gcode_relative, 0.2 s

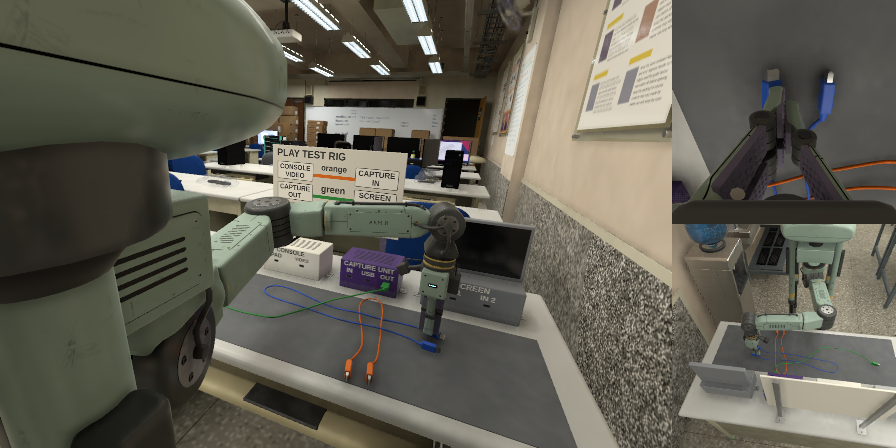R 675 -274 30, 0 0 -100, -99 10 0, 0. Base. Camera 39 -276 435, 90 33 -28, 36 -93 5

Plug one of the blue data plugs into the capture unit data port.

G91 G1 X4.3 Y-0.8 Z0.0 A0.0 B0.0 C0.0 S20.0
